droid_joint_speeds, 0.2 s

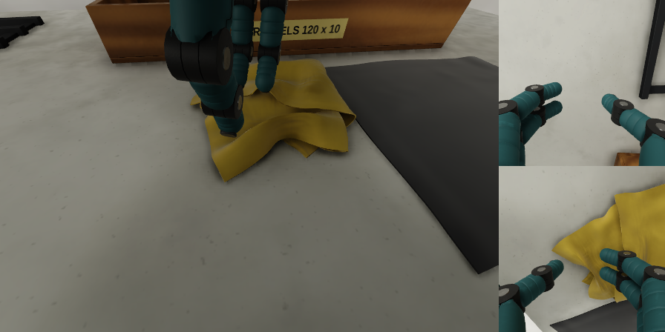R joints 128 42 -102 127 97 -62 129, 321 -25 56, 3 -1 -100, 93 -38 3, 40, tips 0 -29 146, 12 28 147, -12 28 147. L joints 139 104 -120 114 -74 82 31, 404 404 146, 1 0 -100, 100 1 1, 44, tips 0 31 146, 12 -30 147, -12 -30 146. Torso joints 442. Base. Head -8 48. Camera 182 -11 128, 66 -9 -74, -14 -99 0

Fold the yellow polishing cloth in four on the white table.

[-0.12, -0.15, -0.10, -0.03, -0.26, 0.07, 0.17, 0.68, 0.000, 0.000, 0.000, 0.000, 0.000, 0.000, 0.000, 0.000, 0.000, 0.00, 0.00, 0.00, 0.00, 0.00, 0.00, 0.00, 0.65, 0.000, 0.000, 0.000, 0.000, 0.000, 0.000, 0.000, 0.000, 0.000, 0.000, 0.000, 0.000, 0.00, 0.00, 0.00]
